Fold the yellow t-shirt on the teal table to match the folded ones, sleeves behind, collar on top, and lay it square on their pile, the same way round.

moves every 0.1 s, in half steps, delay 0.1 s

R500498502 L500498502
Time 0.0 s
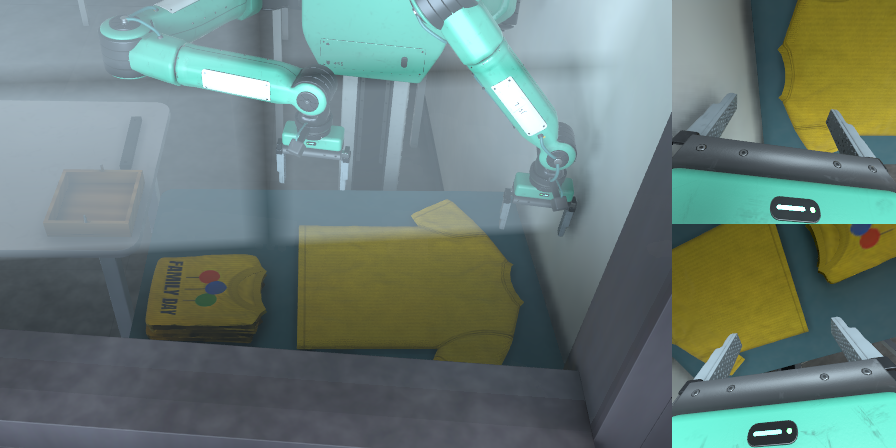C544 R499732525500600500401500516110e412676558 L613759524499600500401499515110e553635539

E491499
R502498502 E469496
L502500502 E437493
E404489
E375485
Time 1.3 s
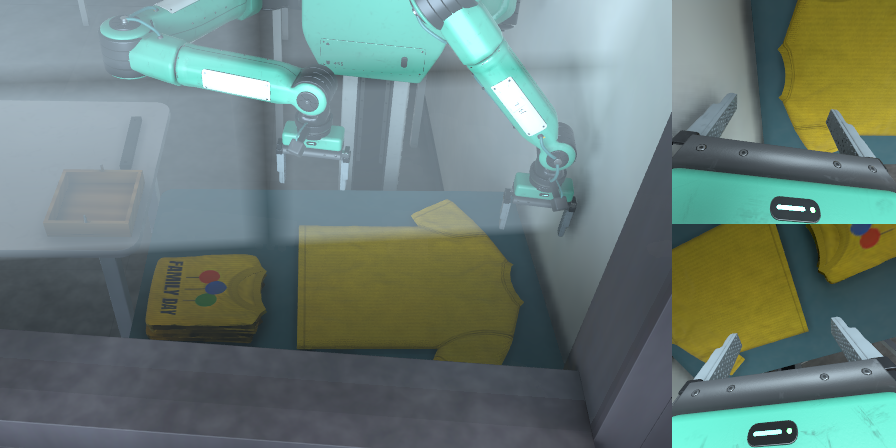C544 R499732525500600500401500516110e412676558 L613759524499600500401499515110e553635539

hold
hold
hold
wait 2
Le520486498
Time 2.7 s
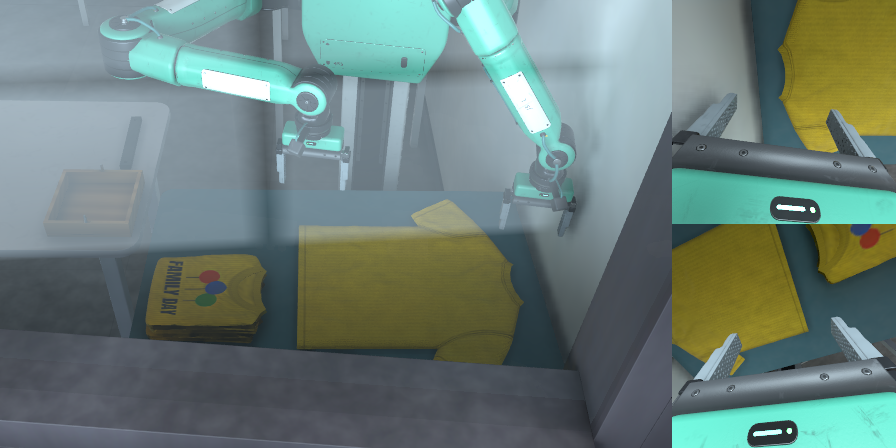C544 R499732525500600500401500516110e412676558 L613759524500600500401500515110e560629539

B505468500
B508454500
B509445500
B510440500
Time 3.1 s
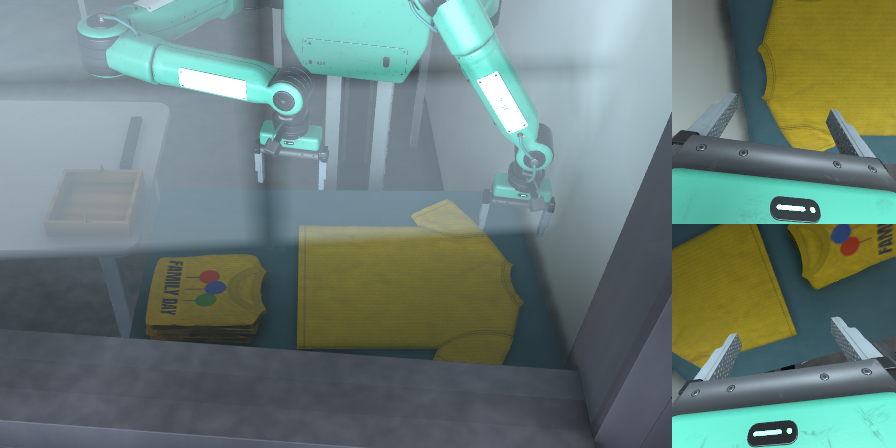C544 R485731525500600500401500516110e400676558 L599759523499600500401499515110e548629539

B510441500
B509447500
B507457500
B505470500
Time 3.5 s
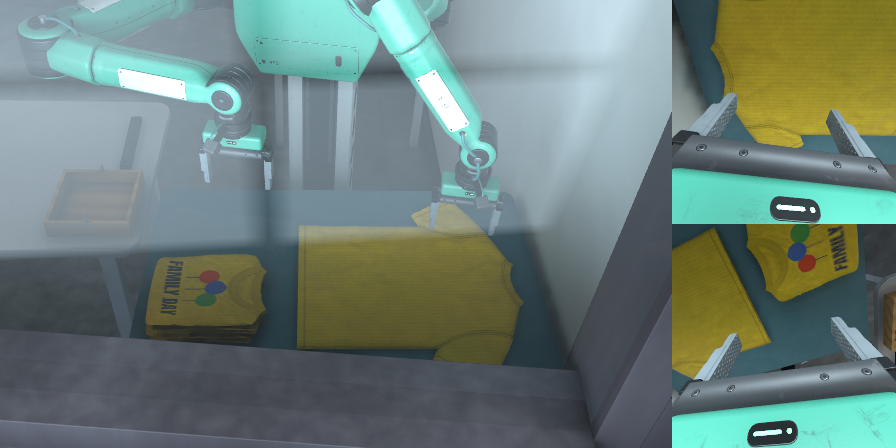C544 R460732525500600500401500516110e376676557 L574759523500600500401500515110e524629539

B503485500
hold
hold
hold
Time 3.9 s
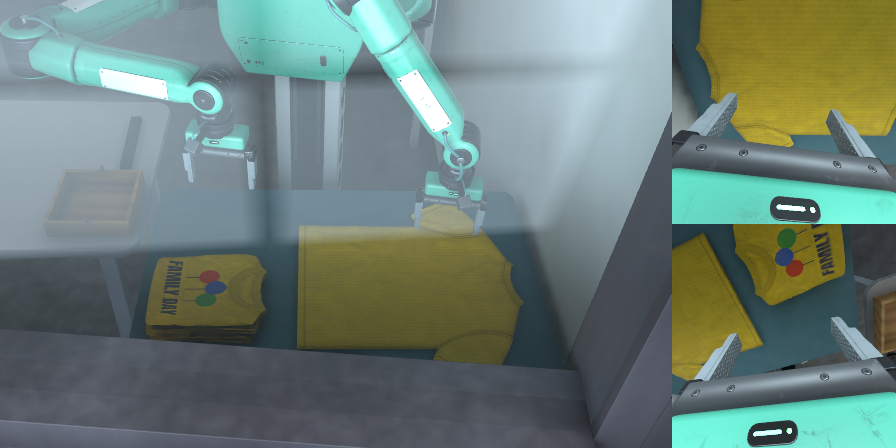C544 R455732525500600500401500516110e368676557 L569759523500600500401500515110e517629538

hold
hold
hold
hold
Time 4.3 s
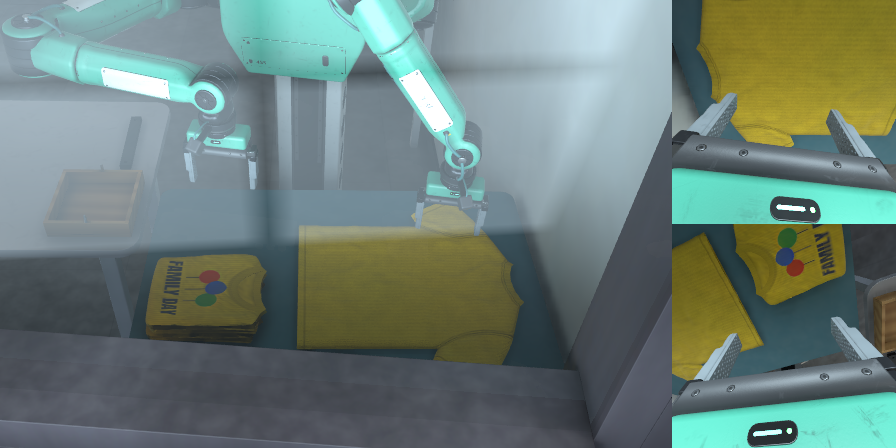C544 R455732525500600500401500516110e368676557 L569759523500600500401500515110e516629538

hold
E504501
E522503
E551507
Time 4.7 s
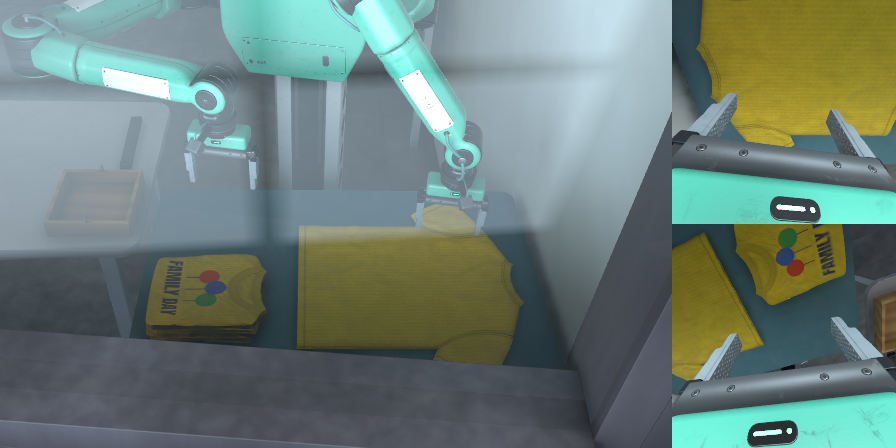C544 R455731525500600500401500516110e368676557 L569759523499600500401499515110e516629538

E586511
E617515
E640517
E652519
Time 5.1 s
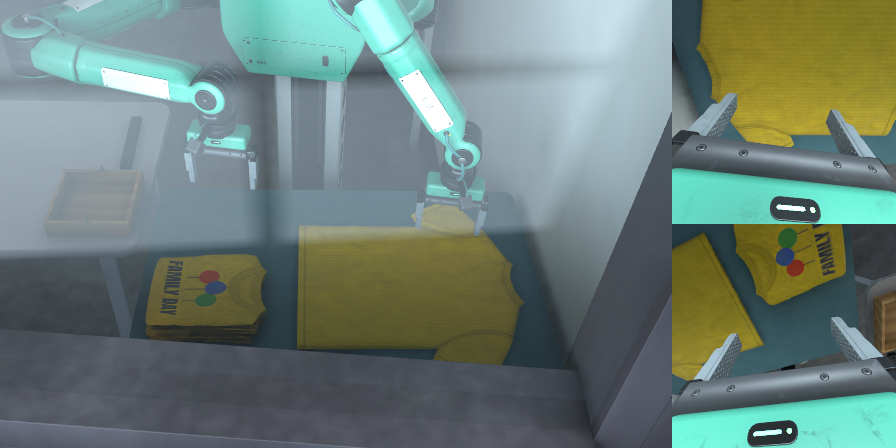C544 R455732525500600500401500516110e368676557 L569759523499600500401499515110e516629538

E652519
E639517
E616514
E582510
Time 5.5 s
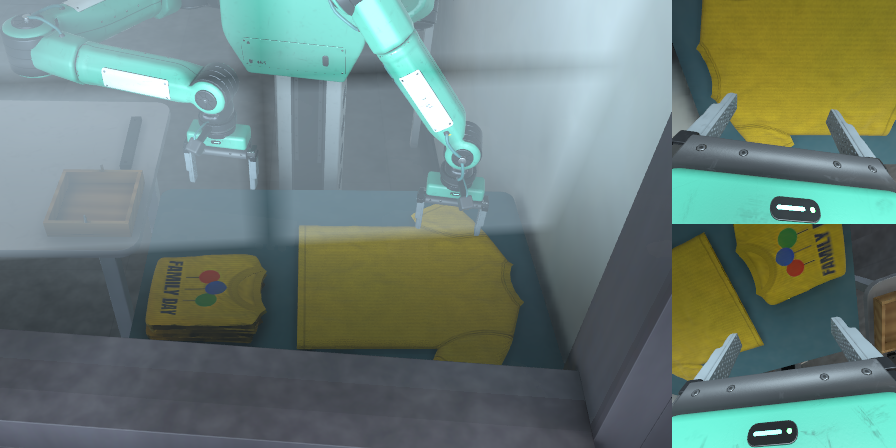C544 R455731525500600500401500516110e368676557 L569759523499600500401499515110e516629538

E547506
hold
hold
hold
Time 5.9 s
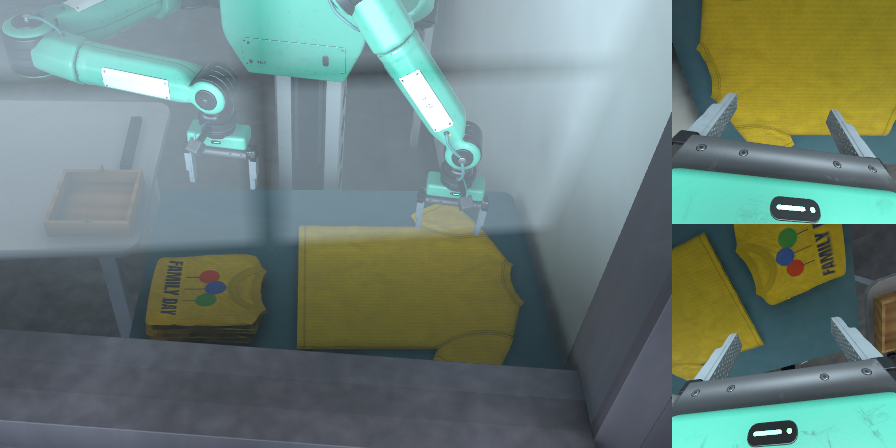C544 R455731525500600500401500516110e368676557 L569759523499600500401499515110e516629538

hold
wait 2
R513504492500498500497 L504498486500498500497
R525510480500498500493 L511500469
R537516469500498500500 L514502458500498500496
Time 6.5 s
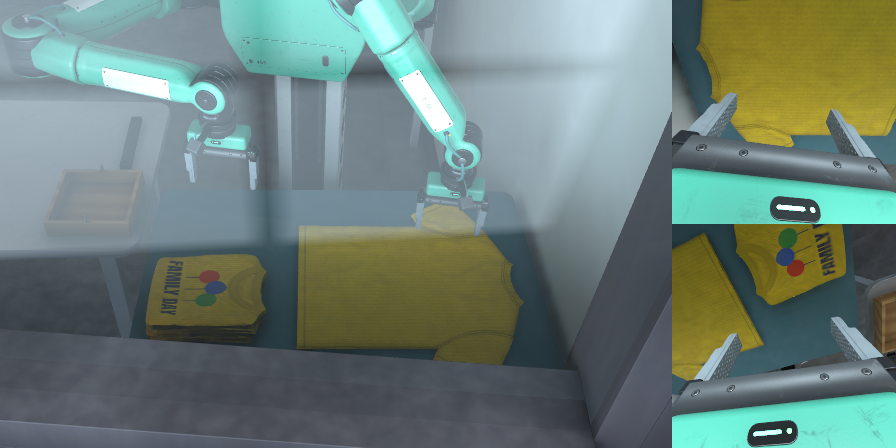C544 R456732524500600500401500515109e369676556 L569759522499600500401499515107e516629538

R540518465500496500494 L515504452500496500490
R543522466 L516504450
R544526464500496500495 L518504448498496500494
R546530462498494500500 L516508446498496500500
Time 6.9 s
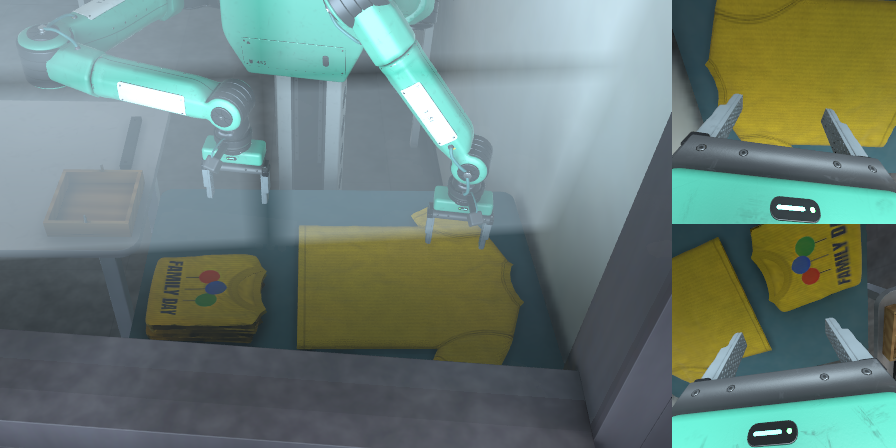C544 R464736517500600500401500513097e377678551 L572760512499600500401499512097e517634536

R546534460498494500493 L517510442498494500494e515534478
R546538460500496500500 L517514442500494500500e516538476
R549542459500496500494 L517516442500494500493e518540476
R547546458498494500500 L517520442500496500500
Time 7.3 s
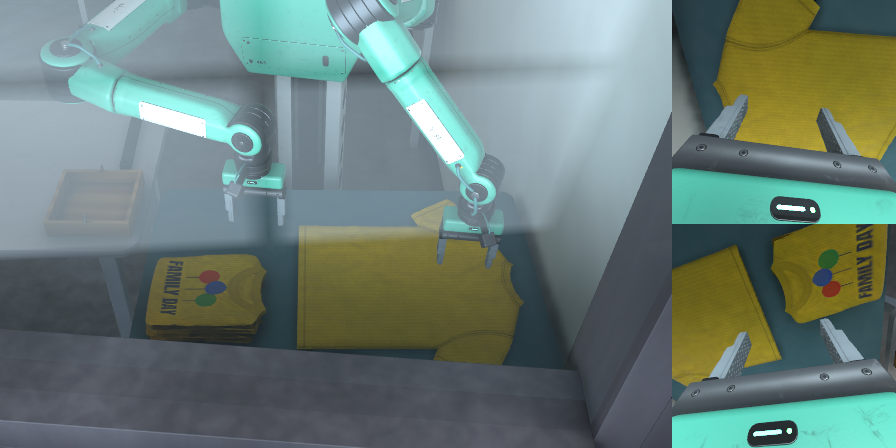C544 R473743508500600500400500510085e389682545 L575762500499600500400499509085e519640532

R544550460498494500493 L516522444498496500494
R542552462498494500500 L514522445498494500500
R542554464498494500494 L514524447498494500493
R540556465500494498500 L511526451498494500500
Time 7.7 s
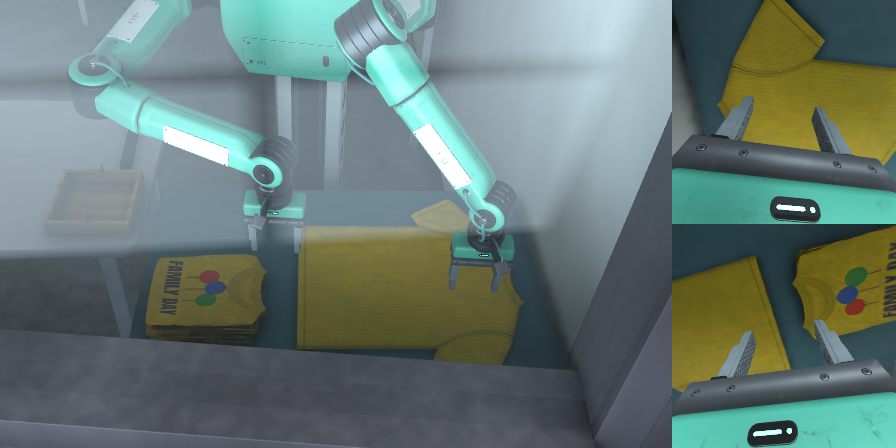C544 R483754499499600500400499505072e401688541 L579767488499600500400499505072e523649527

R537556467500494498494 L511528453500494500494
R533558469498494500500 L509528455500494498500e509564483
R531558470498494500494 L508530459498494498495e504564486
R526556474 L505532464e506562489
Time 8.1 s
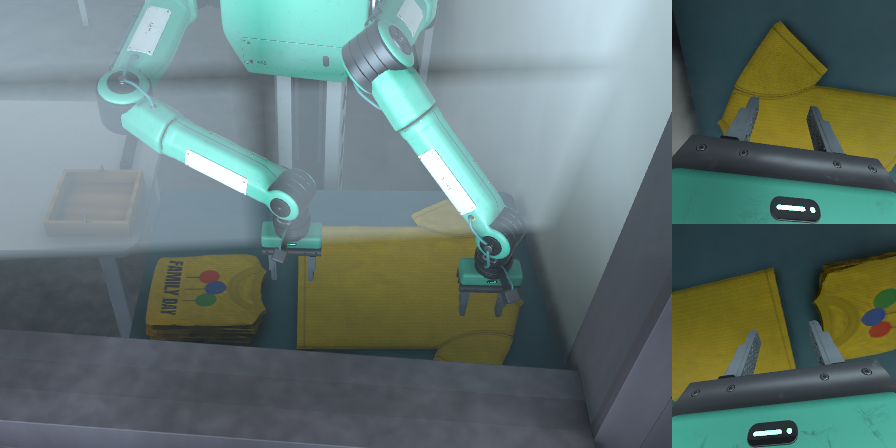C544 R491766492500600500400500501060e413695540 L581773477500600501400500501059e526659523

R524554475498498500496 L505532466498498500496e507562491
R521556479498498500500 L506536471e514564490
R519558481498498500497 L504542474500500500496e513568492
R515556484 L503546478
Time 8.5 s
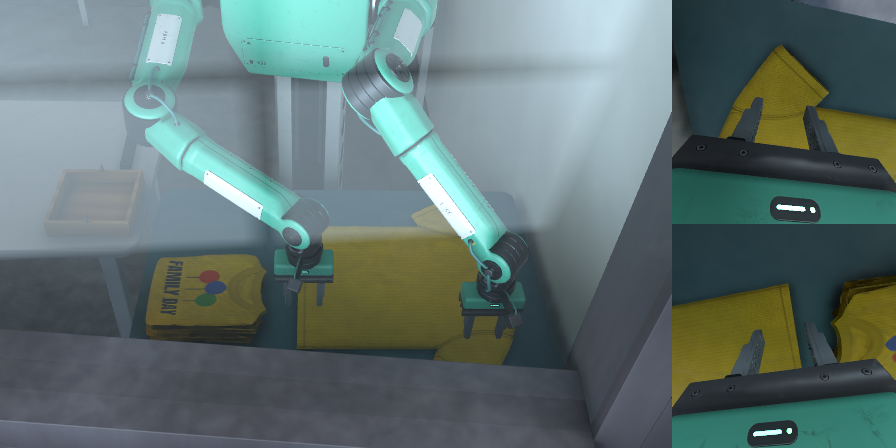C544 R496778486500600500400500499050e423702540 L583781470500600500400500499050e527671522

R512554486500500500497 L501546482
R510548489 L502540484e516554498
R507540493 L502534488e508558501
R505522497 L499520496e502544502
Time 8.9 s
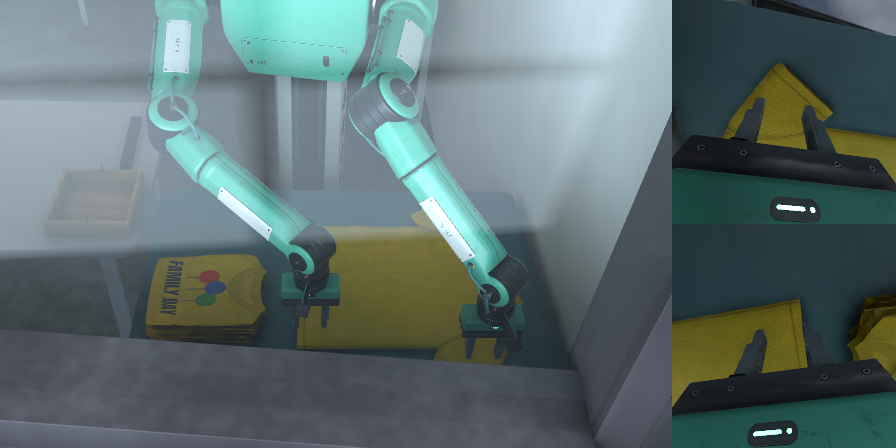C544 R499790482499600501400499498044e433708542 L584790465500600500400500499046e530682521

L498504500498500500497
L498494502498500500497
hold
hold
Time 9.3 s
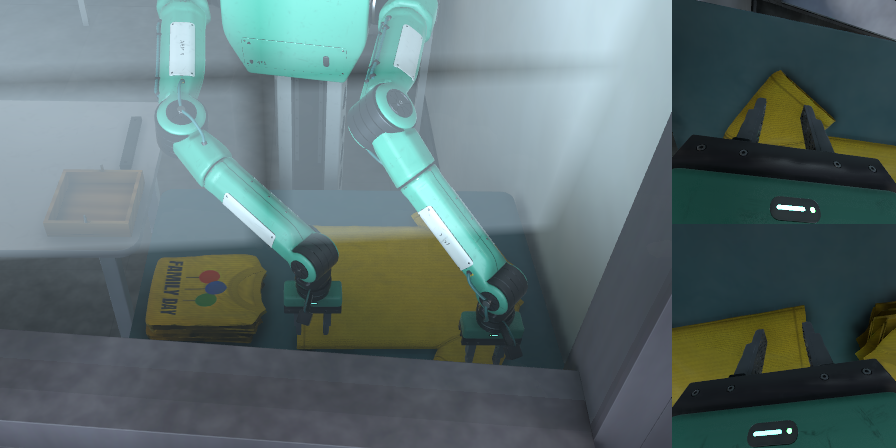C544 R500793482500600500400500498044e435710543 L584793464500600500400500499043e530686521

hold
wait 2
R495494503 L497494504
hold
hold
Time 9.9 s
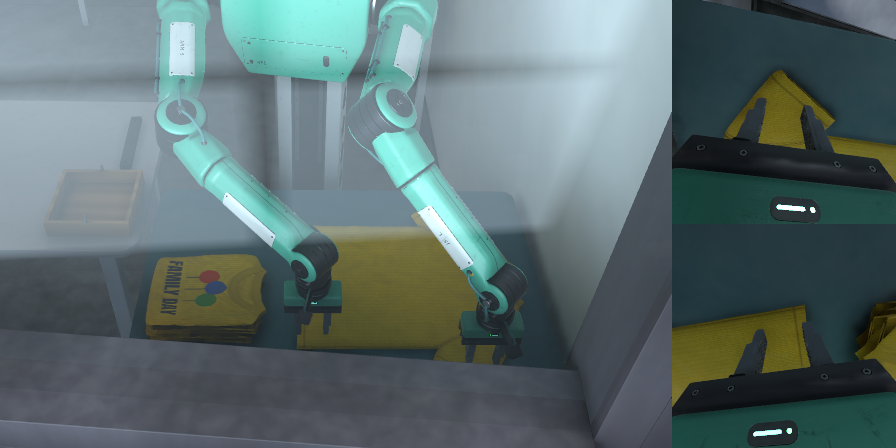C544 R500793482500600500400500498044e435710543 L584793464500600500400500499043e530686521

R499498504
hold
hold
R499504504 L499502504
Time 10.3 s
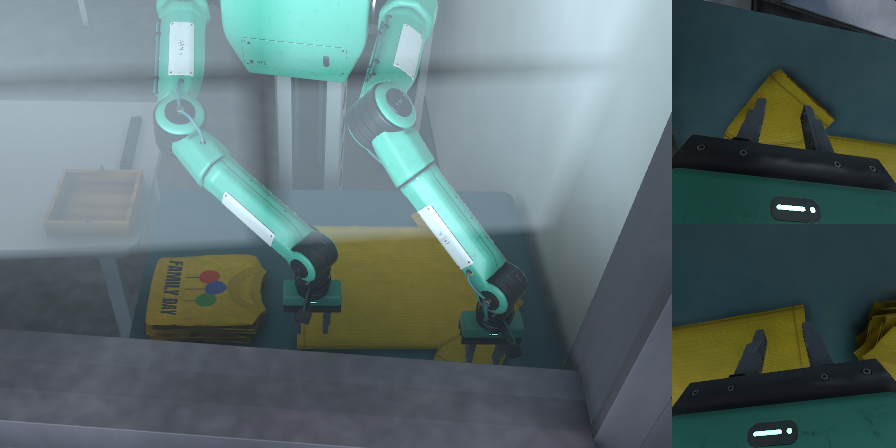C544 R500793482500600500400500498044e434710542 L584793464500600500400500499043e530686521

R499510504 L499510506500500500503
R502518502 L501518506
R502522502 L503522507
R502524502 L503522507
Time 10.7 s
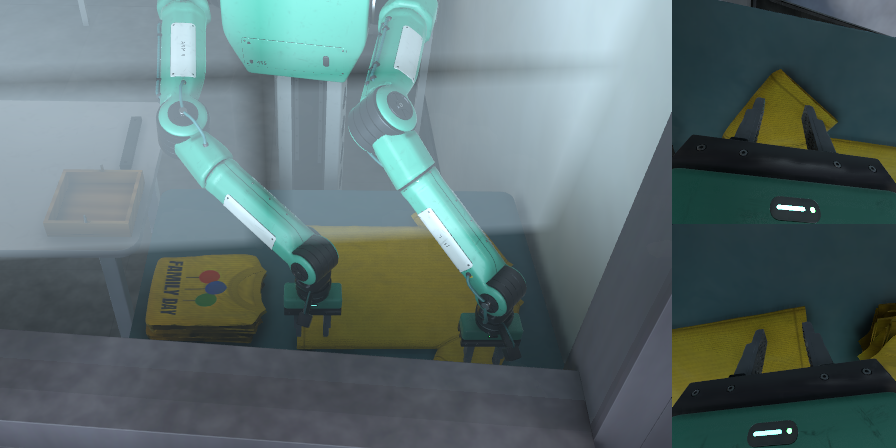C544 R500796482500600500400500498044e436711543 L584796465500600500400500499046e530688521

R497524504 L501522506
R497520504 L497520506
R498518502 L497518504
R500510502 L498508502
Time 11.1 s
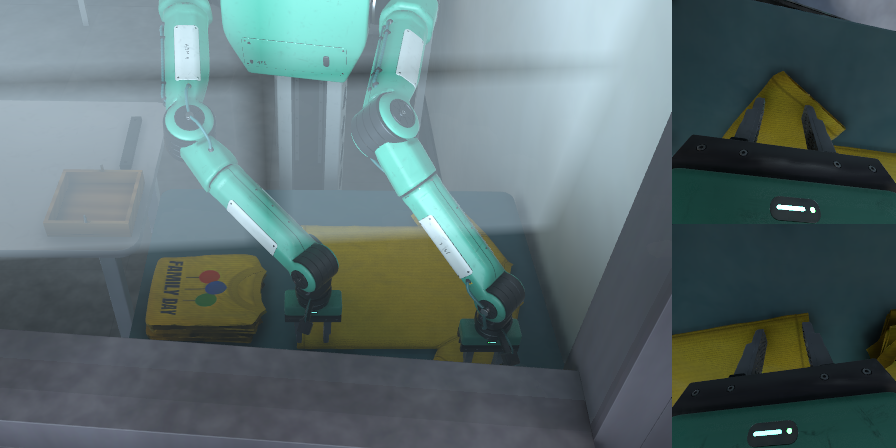C544 R500801482500600500400500498044e438714544 L584801466500600500400500499046e531691521

hold
L497498504
hold
hold
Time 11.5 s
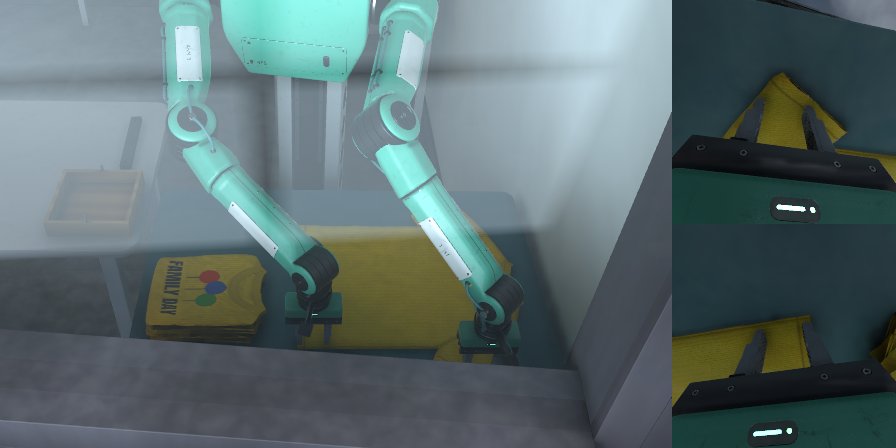C544 R500802482500600500400500498044e439715545 L584802466500600500400500499046e532693521

hold
R499502504 L500500502
R499506504 L500504502
R497508504 L500506502
R498506502 L498504502
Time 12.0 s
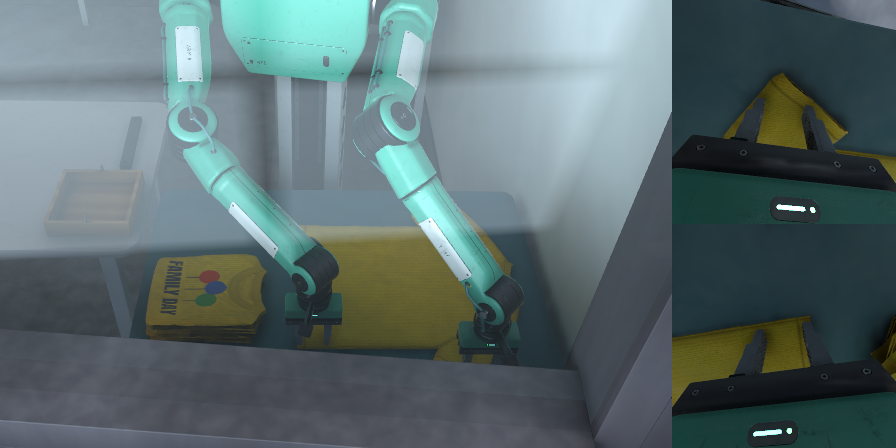C544 R500803482500600500400500498044e440715545 L584803466500600500400500499046e532693521

L498502502
hold
hold
L500500502500500500497
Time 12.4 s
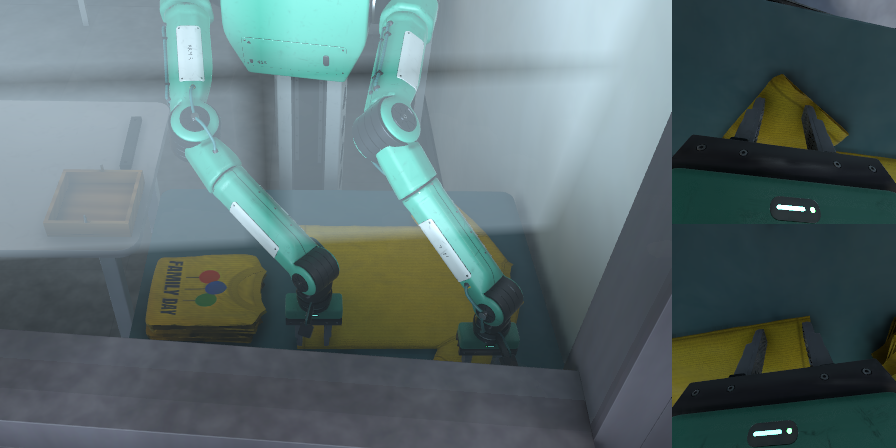C544 R500803482499600500400499498044e440715545 L584804466500600500400500499046e532694521

R498502502500500498493 L500500502500500500490
hold
hold
hold
R497502504498500500494 L500500502500500500496
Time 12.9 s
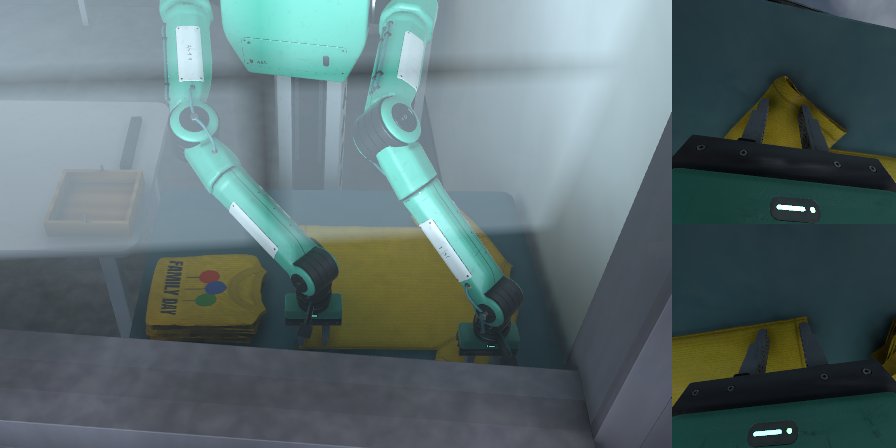C544 R500803482500600501400500498037e440715545 L584804466500600500400500499036e533694521

hold
hold
hold
R498502502500500500494 L500500502500500500493
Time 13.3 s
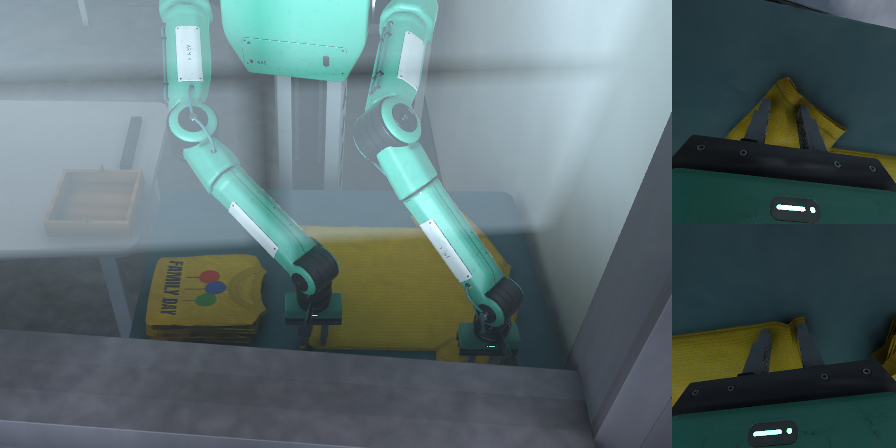C544 R500803482500600500400500498031e440715545 L584804466499600500400499499032e533694521

hold
hold
hold
R497502504500500498494 L500500502498500498494
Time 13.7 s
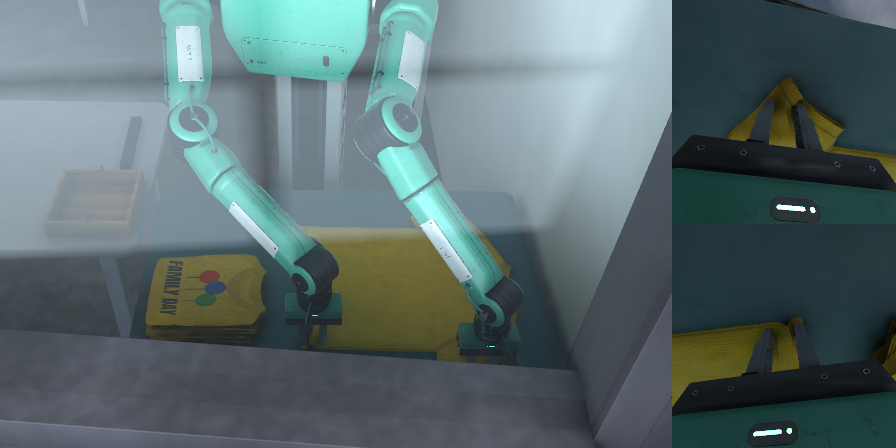C544 R500803482499600500400499498025e440715545 L584804466499600500400499499025e533694521

hold
hold
hold
R497502504500500500494 L500500502500500500494
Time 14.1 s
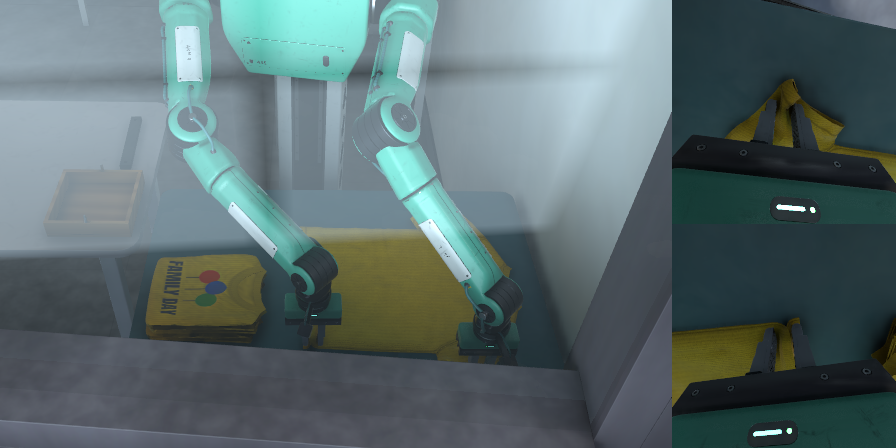C544 R500803482500600500400500498019e439715545 L584804466500600500400500499019e532694521

hold
hold
hold
R498502502500502500494 L500500502500500500495
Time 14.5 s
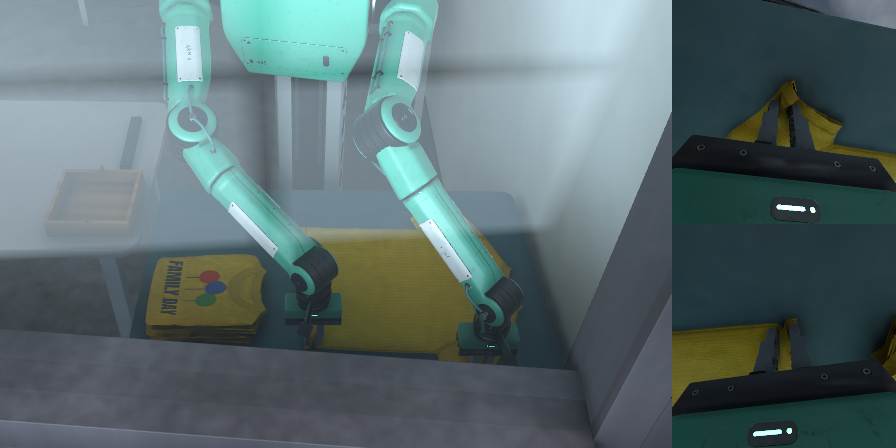C544 R500803482500600500400500498014e439715545 L584804466500600500400500499013e533694521

hold
R497502504500500500500 L500500502500500498497
hold
R497502504500500500495
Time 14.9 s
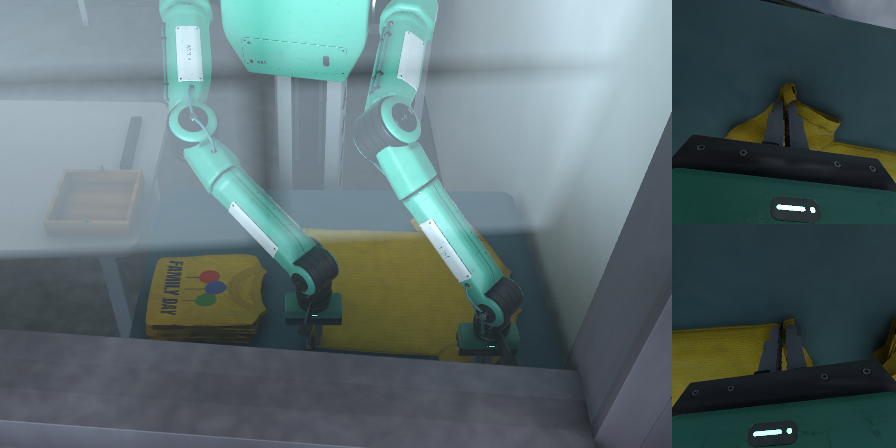C544 R500803482500600500400500498006e440715545 L584804466500600500400500499004e533694521

hold
hold
L499500504500500500490
hold
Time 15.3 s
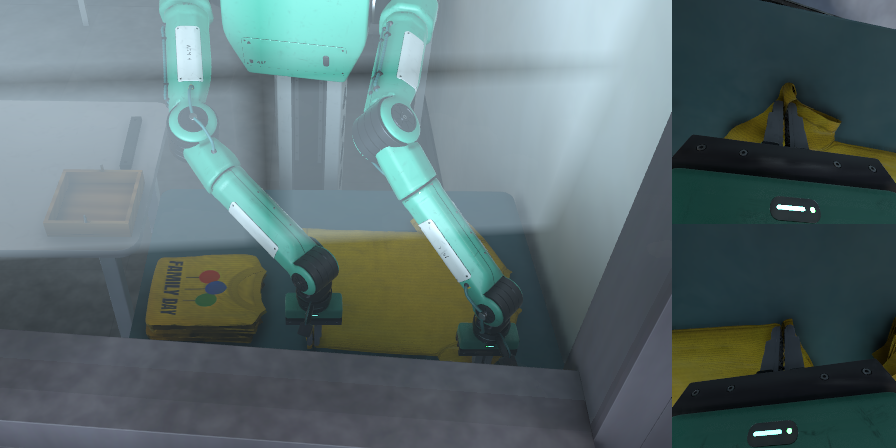C544 R500803482500600500400500499003e440715545 L584804466500600500400500499003e532694521

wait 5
R498498502 L500492502
R497492504 L499482504
R497486504 L499474506
R497482506 L499470510
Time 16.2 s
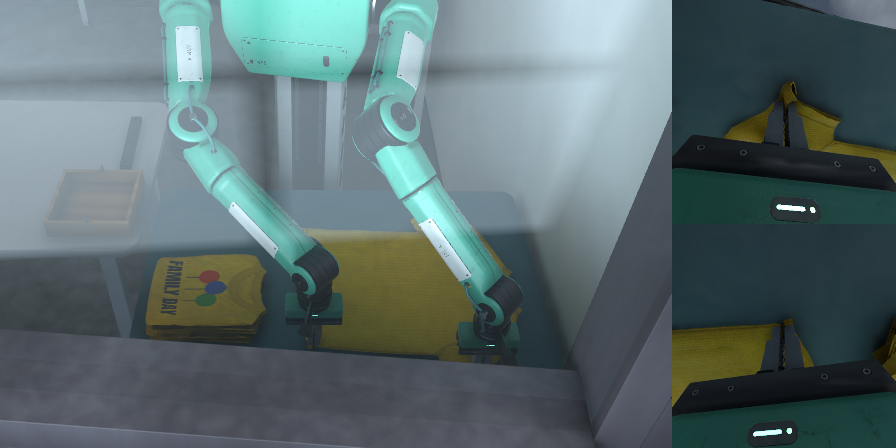C544 R501802482500600500400500499003e439715545 L584803466500600500400500499003e532693521

R497480508 L498468512
R499480508 L498466512498500500500
R499480508498500500500 L499464518
R500480512496500499500 L498458526496500499500
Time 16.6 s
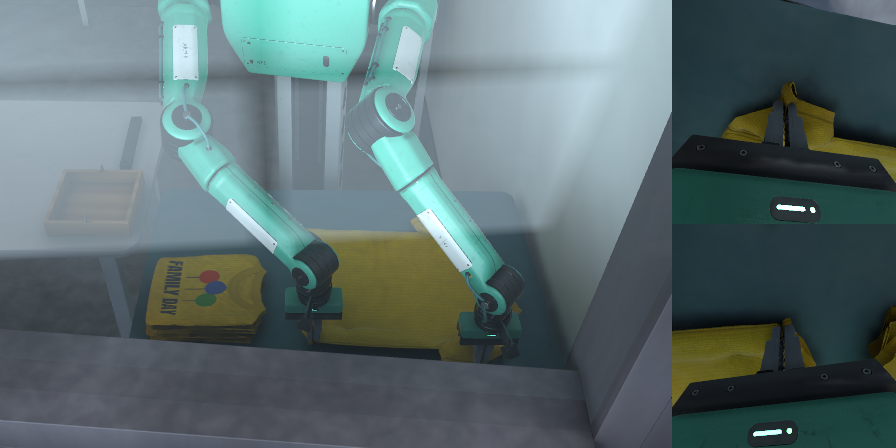C544 R500799483500600500400500499003e437713544 L584797468500600499400500499003e529688521

R498478516494500501500 L496454538494500499500e477452503
R499478522494500499500 L495452546494500499500
R498478526494500499500 L497456550494500499500
R500480526492500499500 L496460554494500499500
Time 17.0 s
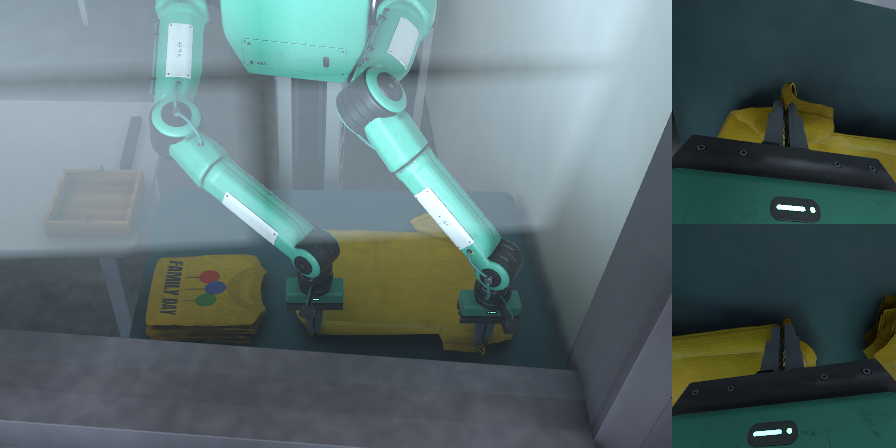C544 R501795485500600496400500499003e431711543 L583788474500600496400500499003e524677522

R500484528492500501500 L496466554492500501500
R500486528490500501500 L496470554490500501500
R500488530488500500500 L498474556488500500500
R499488532486500500500 L495476558486500500500
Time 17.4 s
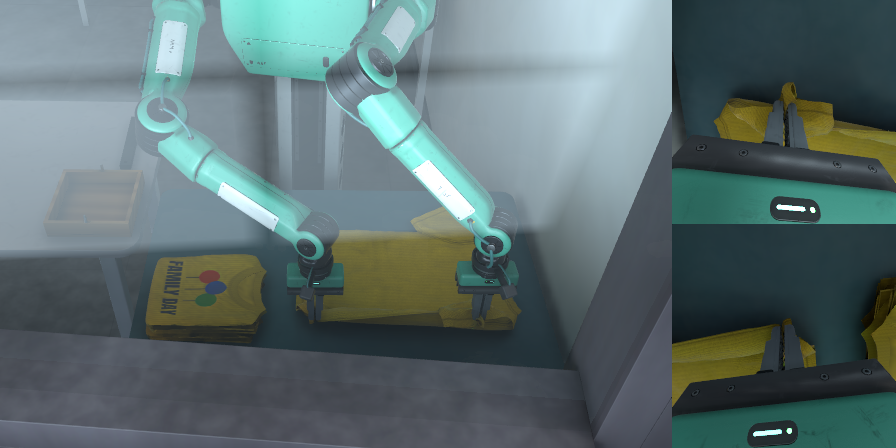C544 R501792491500599490400500499003e425708542 L583781485500599489400500499003e519667524

R499490534486500500500 L495480560486500500500
R499492534486500498500 L497484560486500500500
R499496534486500498500 L497492560486500500500
R499498532484500500500 L495500558486500500500
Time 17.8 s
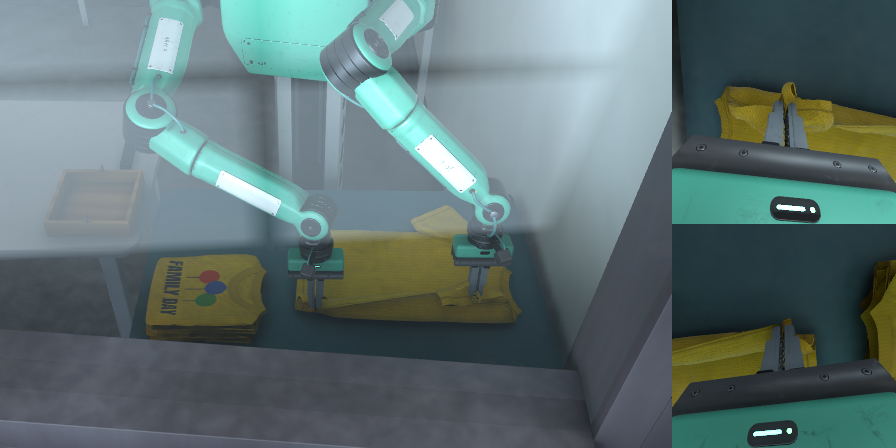C544 R501790497500598480400500499003e420706541 L582777497500598479400500499003e517660526

R500502530484500500500 L498508556486500500500
R500504528486500500500 L500514557486500500500
R498506528486500500500 L498518554486500500500
R498508528486500500500 L496520552486500500500
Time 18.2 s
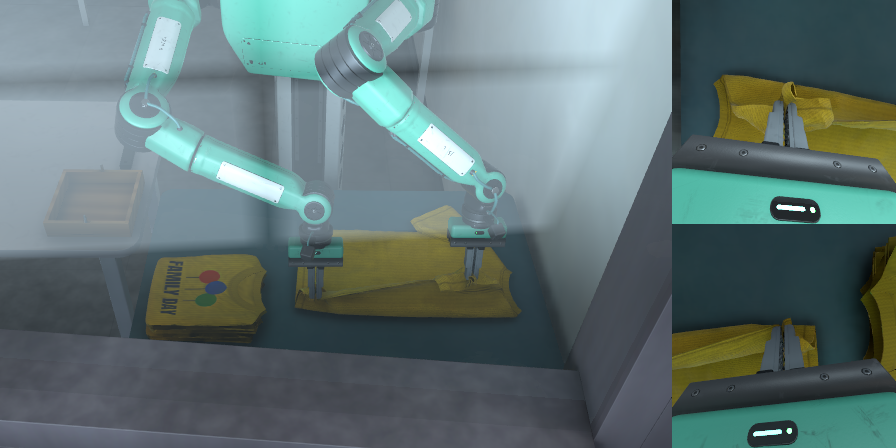C544 R501791503501595469400500499003e417706542 L582779508500595469400499499003e515663527

R496508526486500500500 L497522548486500500500e501540494
R496508524486500500500 L499522544488500502500
R499508522486500500500 L500522540490500502500
R501508522488500500500 L500524538489500504500
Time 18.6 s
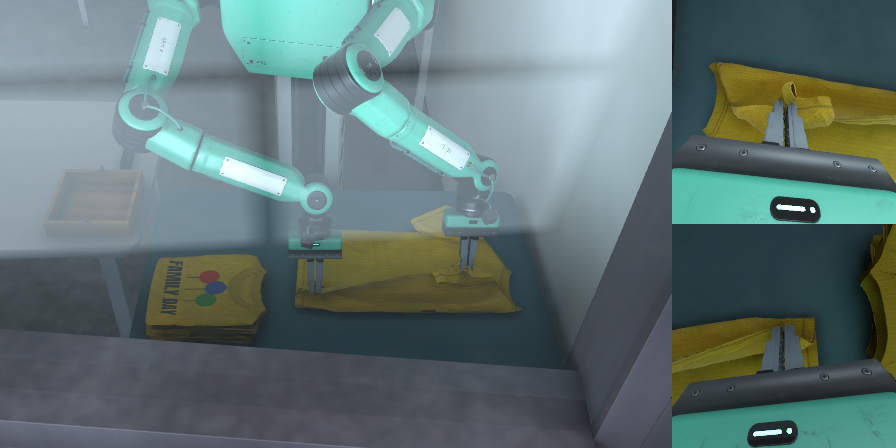C544 R501792508501591460400500498003e416707542 L582783518500592460400499499003e515671526

R499508520488500500500 L499524536489500504500
R499508518488500500500 L497526534491500505500
R498508516490500501500 L498526530491500505500
R500508514490500499500 L498524528491498505500
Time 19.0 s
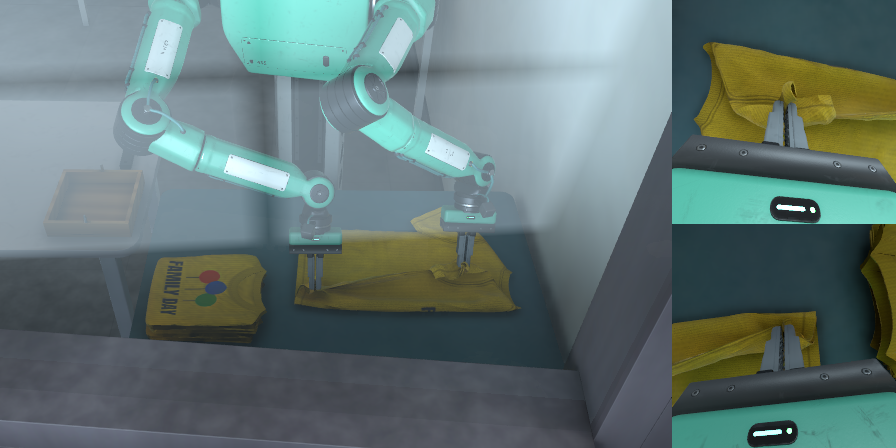C544 R501795512501587452400500498003e416710543 L582789525497588453400496499003e518681524

R500508514492500499500 L498522524493500503500
R498506512492500499500 L499518520495500503500
R497502508 L500510512496500501500
R497500504 L499504508
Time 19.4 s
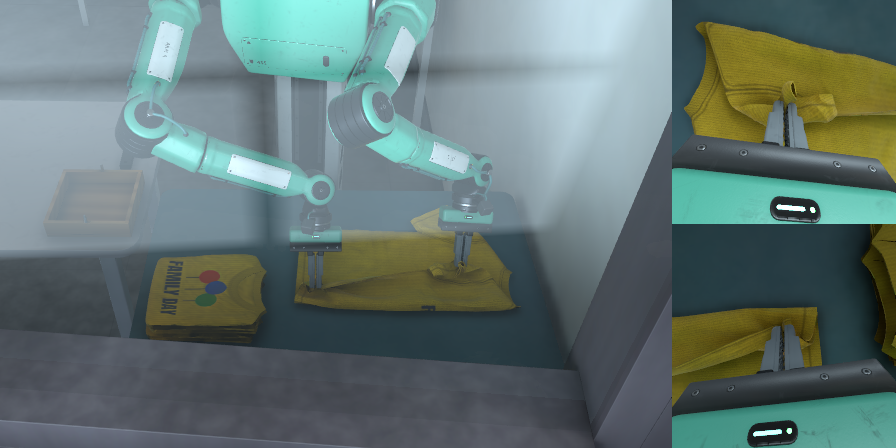C544 R501797514501584446400500498003e416712544 L582794529495586449400493499003e521688523

hold
L498498502
hold
hold
hold
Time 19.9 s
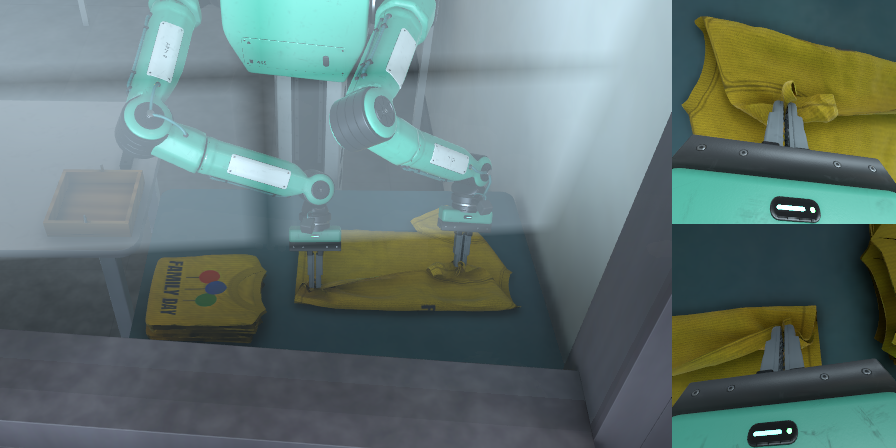C544 R501797514501584446400500498003e416712544 L582795530495585448400493499003e522690523

R500500500 L500498500
hold
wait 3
R497502504492500501500 L497504506495500505500
R495504505486500500500 L499510510489500506500
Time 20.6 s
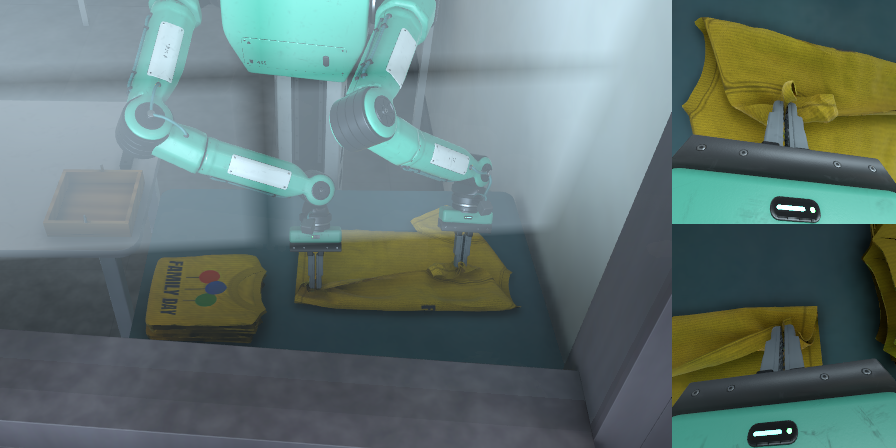C544 R501797514501584446400500498003e416712544 L582795530495585448400493499003e522690523

R497504508488500500500 L500512512491498505500
R497502506494500501512 L501510508496500501511
R495502503
R496500501500502500518 L499502504500500500522
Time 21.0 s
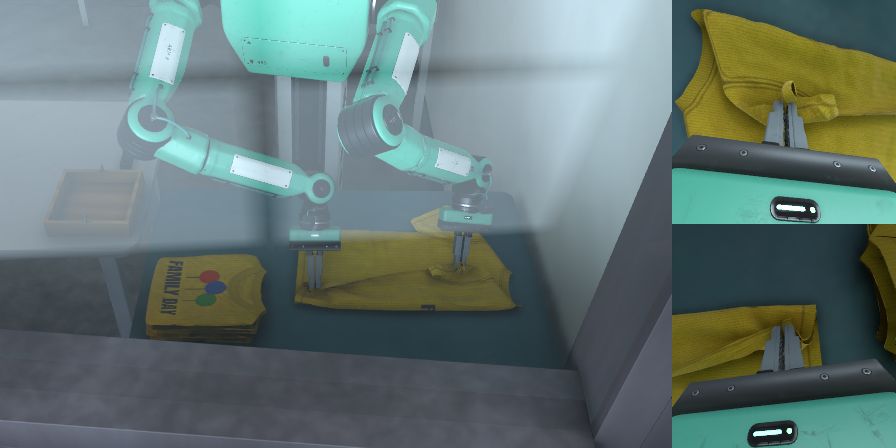C544 R501798515501580440400500498011e417714544 L582797531492582444401490499007e525694523

hold
R500498502500500500516 L498498502500500500516
hold
hold
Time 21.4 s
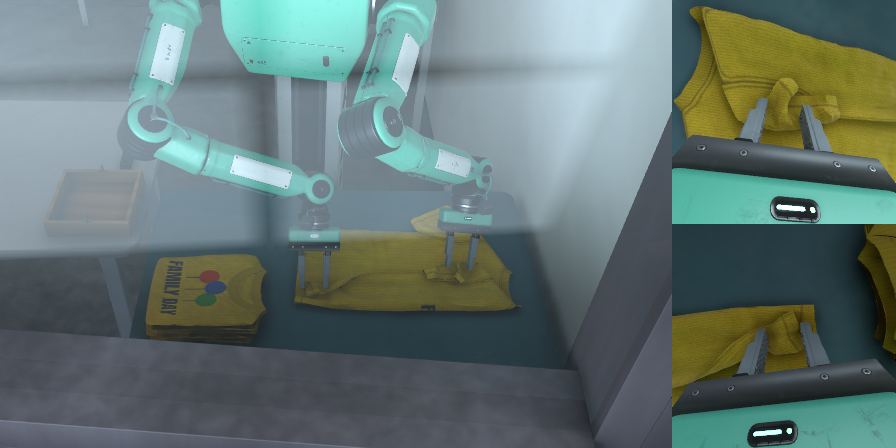C544 R500798515500580440400500499045e417714544 L582797531492582444401490499046e526695523

hold
L500498502
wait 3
R499488510506500499500 L499488510504500499500
R498478516512500500504 L498478516511500496503
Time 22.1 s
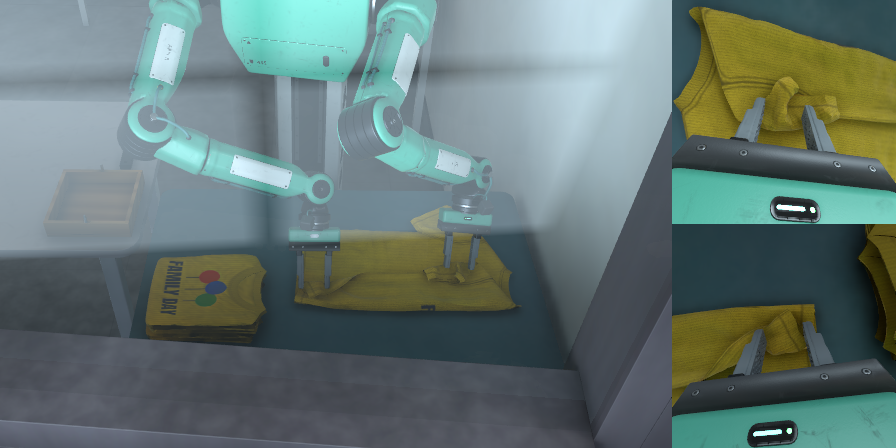C544 R500798515501580440400500499045e417714544 L582797531492582444401490499045e525694523

R497468520514500500500 L497470520515500494500
R497466520518500501500 L499466520517502494503
R500460514522500499500 L500462514521502495500
R501458510524500500500 L501460508523502495500
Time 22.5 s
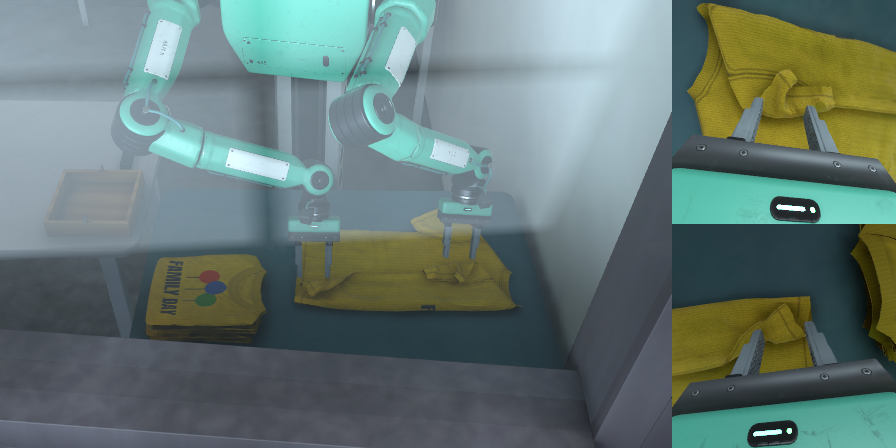C544 R500792519500587450400500499049e415710543 L582791535495589454400493499050e521688523

R499456508526500500500 L503458505523500495500
R497456508526500502500 L506458503523500495500
R497456504526500502500 L508458499525500496500
R499458506526500500500 L509458495525502498500
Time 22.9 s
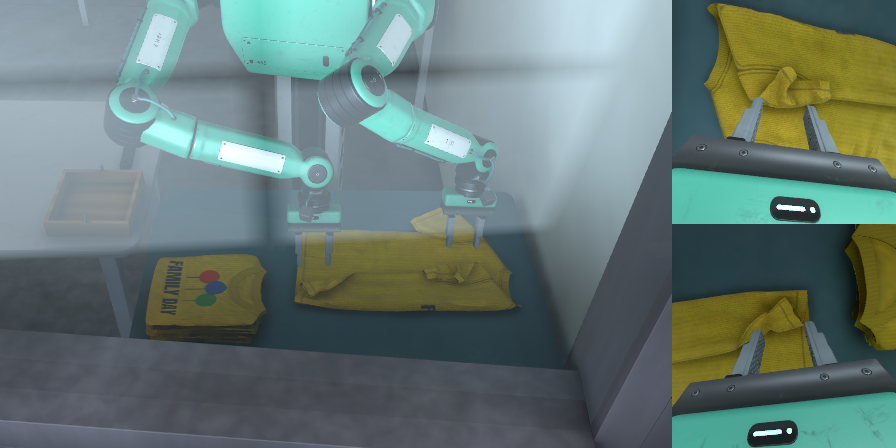C544 R500783520500594467400500499049e412703542 L583783536497595469400497498050e516676525

R499458504524500500500 L510460489523502497500
R500462502522500499500 L512462488519500497500
R500468500520500501500 L512466486517500496500
R498474500516500500500 L510472487514500498500
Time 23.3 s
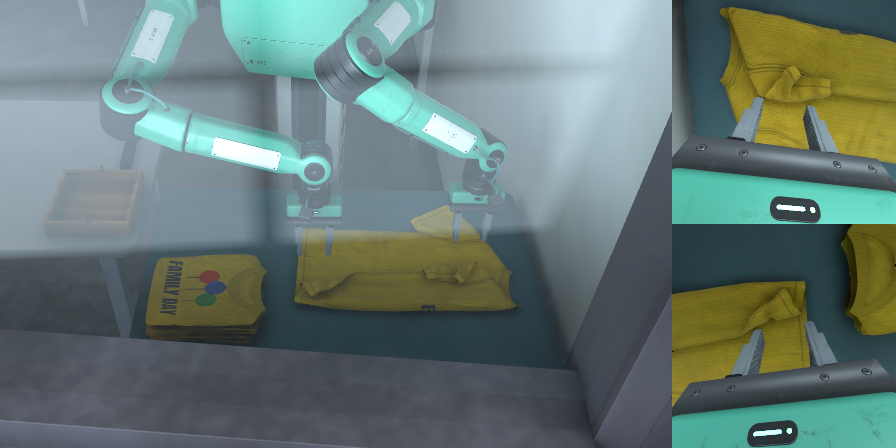C544 R500775520501599484400500499049e411699541 L585775533499599484400499498050e515665526

R500484502510500501500 L505484493
hold
R499498504500500500500
hold
